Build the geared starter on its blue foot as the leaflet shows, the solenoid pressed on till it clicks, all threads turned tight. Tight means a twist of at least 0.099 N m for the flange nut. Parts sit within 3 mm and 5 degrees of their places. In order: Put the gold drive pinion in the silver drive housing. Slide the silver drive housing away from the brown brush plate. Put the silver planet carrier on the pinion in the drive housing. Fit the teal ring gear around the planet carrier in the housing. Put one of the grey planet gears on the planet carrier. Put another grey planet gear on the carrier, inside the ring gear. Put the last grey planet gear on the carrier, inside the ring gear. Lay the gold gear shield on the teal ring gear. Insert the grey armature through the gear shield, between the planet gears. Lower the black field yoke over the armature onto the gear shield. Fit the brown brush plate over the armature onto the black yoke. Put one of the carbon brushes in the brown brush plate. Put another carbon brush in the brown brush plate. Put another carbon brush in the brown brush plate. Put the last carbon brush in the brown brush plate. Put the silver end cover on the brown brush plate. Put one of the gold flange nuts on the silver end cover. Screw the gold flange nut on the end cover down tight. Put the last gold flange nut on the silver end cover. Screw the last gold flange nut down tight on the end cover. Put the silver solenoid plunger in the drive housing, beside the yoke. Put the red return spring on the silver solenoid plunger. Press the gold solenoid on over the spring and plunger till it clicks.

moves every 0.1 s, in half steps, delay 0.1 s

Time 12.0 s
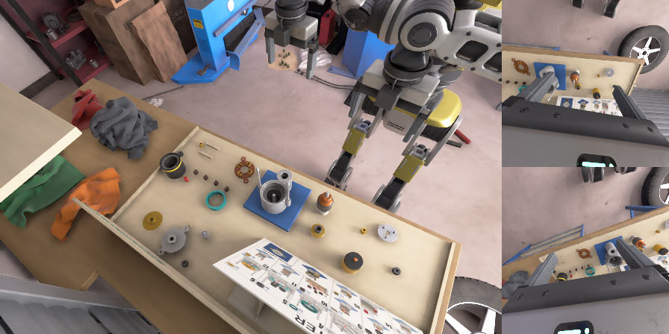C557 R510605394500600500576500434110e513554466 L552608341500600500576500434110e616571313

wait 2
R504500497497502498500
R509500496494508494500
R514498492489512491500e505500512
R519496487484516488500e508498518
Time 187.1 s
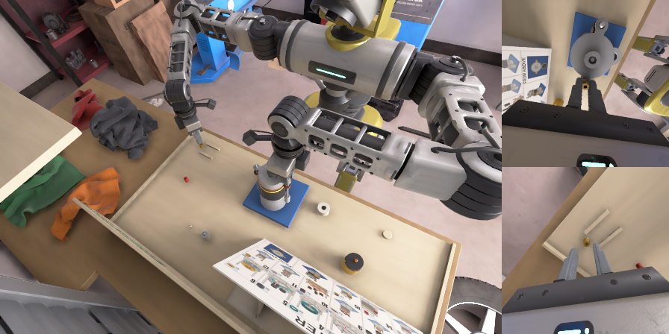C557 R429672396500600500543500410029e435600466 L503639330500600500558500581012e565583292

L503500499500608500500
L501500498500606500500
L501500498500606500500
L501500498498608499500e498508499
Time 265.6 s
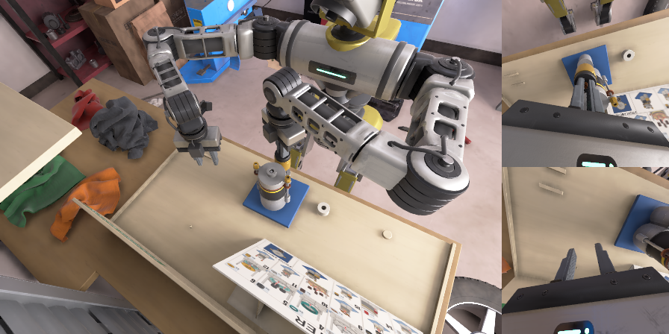C557 R448647352500600500600500495036e421595419 L502637349500600501549500413007e551589297

hold
L500514500
L502532501
L502534501
L500526500
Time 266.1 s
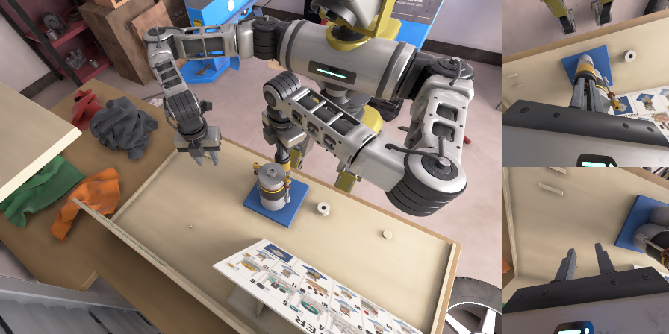C557 R448647352500600500600500495036e421595419 L502641349500600500549500413007e551590297

L500520500
L500516500
L501508498
hold
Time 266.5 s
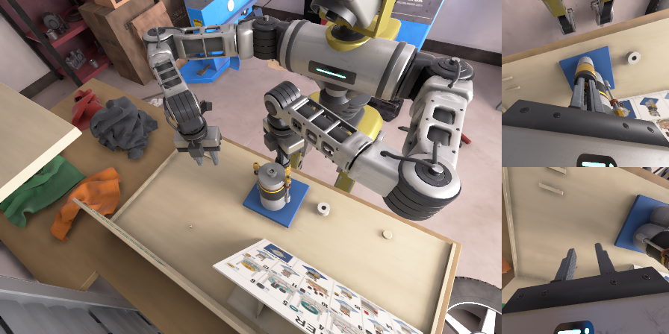C557 R448647352500600500600500495036e421595419 L502646349500600500549500413007e551594296

hold
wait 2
L500506500
L500516500
L500518500
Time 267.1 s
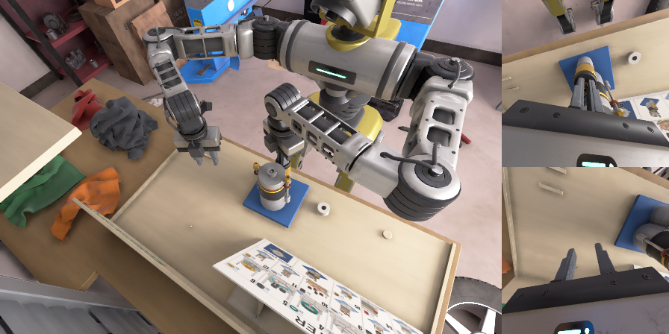C557 R448647352500600500600500495036e421595419 L502647349500600500549500413007e551594296

L501520498
L501526498
L501532498
L501532498
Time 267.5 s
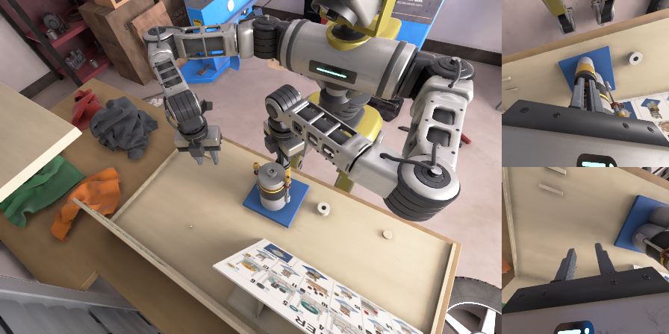C557 R448647353500600500600500495036e421595419 L502648349499600500549501413007e551594296

hold
hold
L501520498
L501510498
L501502498
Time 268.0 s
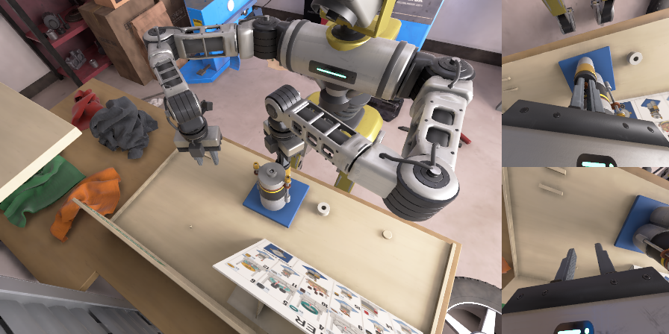C557 R448647353500600500600500495036e421595419 L502648349500600500549500413007e551595296

L501496498
L501494498
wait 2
L501496498500500500511
hold
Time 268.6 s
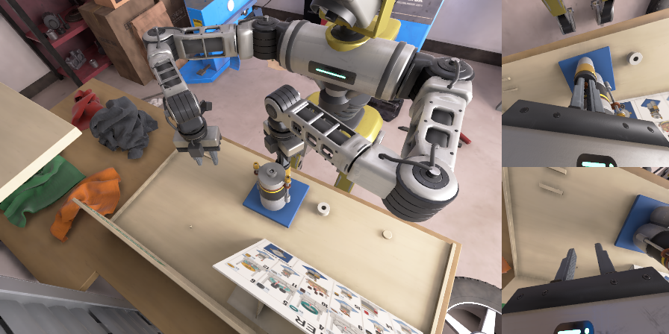C557 R448647352500600500600500495036e421595419 L502648349500600500549500413007e551594296

hold
hold
L503490499
L505470498
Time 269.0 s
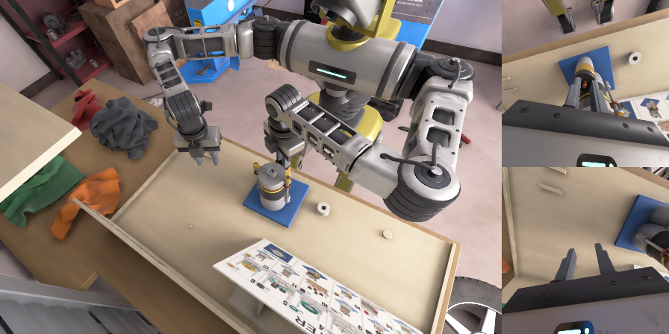C557 R448647352500600500600500495036e421595419 L502647349500600500549500413018e551594296

L521458487500502500500
L544456470498504499500
L563466453500504500513
L571480439500504500500
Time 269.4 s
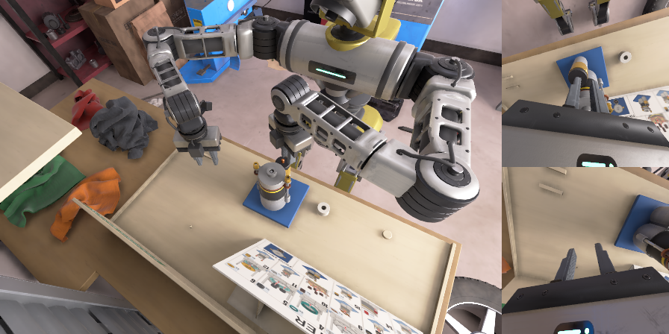C557 R448647352500600500600500495036e421595419 L509638345500600500548500412018e561590292

L570496429501504498528
L565508424
L561518424498504499514e604516487
L559526423498504499500e607520493
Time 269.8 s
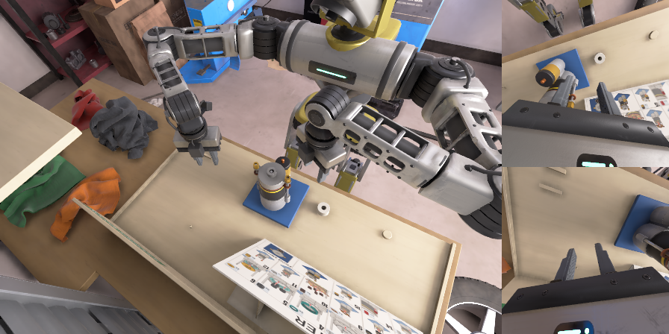C557 R448647352500600500600500495036e421595419 L523638329500600501546501411059e584593287

L559528423500504500500e603520505
L561530424500504500500
L561526431
L560522442498502499500
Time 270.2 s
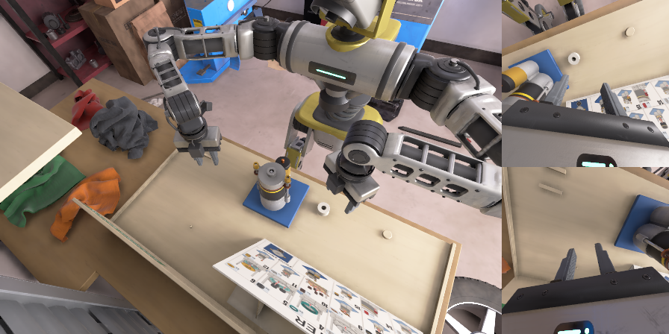C557 R448647352500600500600500495036e421595419 L535644314499600501543501410060e602597288

L552516456498504499500
L537508470
L523504483
hold
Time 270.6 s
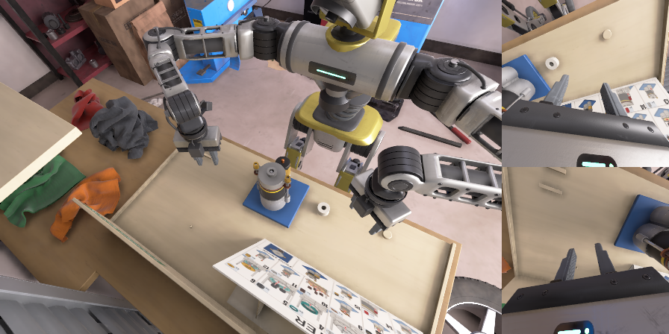C557 R448647352500600500600500495036e421595419 L547647304499600500541500409060e619600293

L501500498
hold
hold
hold
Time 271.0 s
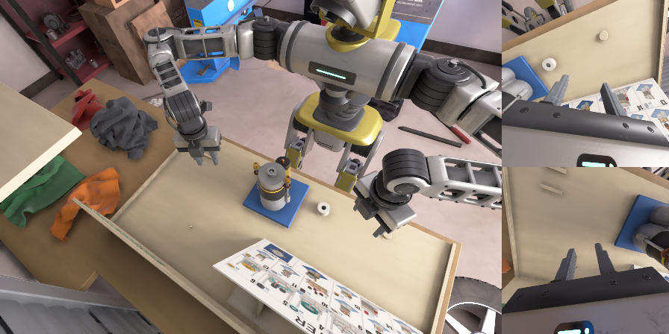C557 R448647352500600500600500495036e421595419 L547647303500600500541500409060e619600293

hold
hold
hold
hold
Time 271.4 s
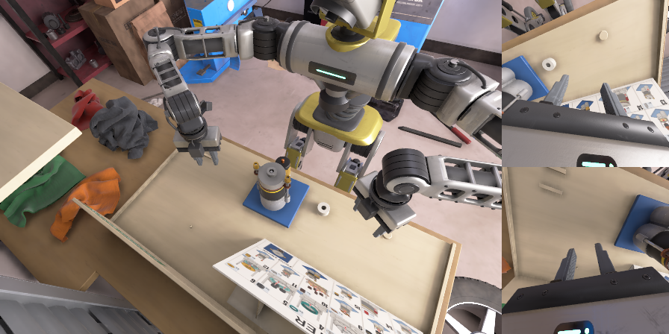C557 R448647352500600500600500495036e421595419 L547647303500600500541500409060e619600293

hold
hold
hold
hold
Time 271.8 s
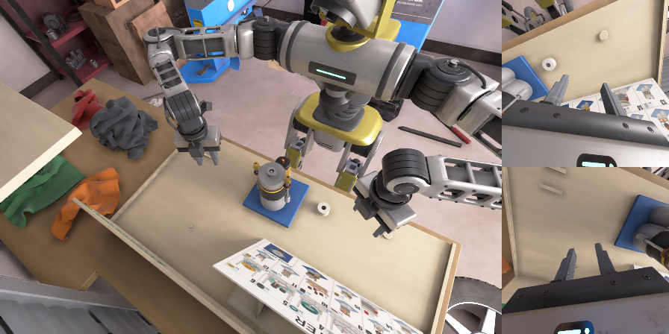C557 R448647352500600500600500495036e421595419 L547647303500600500541500409060e619600293

done
